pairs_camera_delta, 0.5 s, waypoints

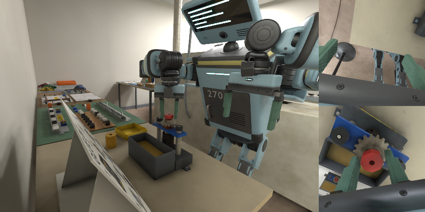R 38 36 647, -1 97 24, 98 5 -17, 42. L 240 34 449, -4 97 24, -60 -22 77, 110. Base. Camera 369, 2 -97 -24

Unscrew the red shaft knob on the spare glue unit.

R: position x=+0 y=+0 z=+0 rotation rx=-0.9 ry=+62.7 rz=+15.4 | L: position x=+0 y=+0 z=+0 | base forward=+0 left=+0 turn_left=+0.0
